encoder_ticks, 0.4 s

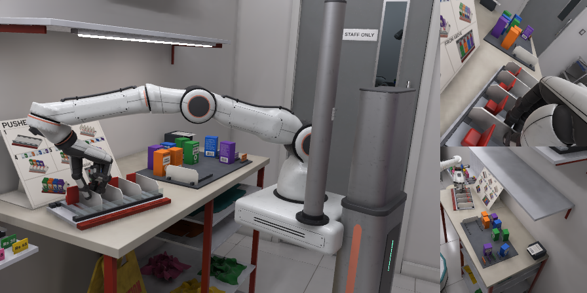R joints -49 67 35 -78 140 86, 563 427 67, -1 -4 -100, -4 -100 4, 0, tips 21 56 176, 34 76 178, 9 76 178, -14 61 79, -31 59 72. Torso joints 541. Base. Camera -508 1142 513, 61 -76 -22, -78 -63 5
1486,2812,2448,1156,3645,3023,0,21,56,176,34,76,178,9,76,178,-14,61,79,-31,59,72,541,0,0,2048

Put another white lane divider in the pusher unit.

1486,2808,2449,1153,3648,3019,5,21,54,176,34,80,178,9,80,178,-15,61,80,-31,59,72,541,0,0,2048
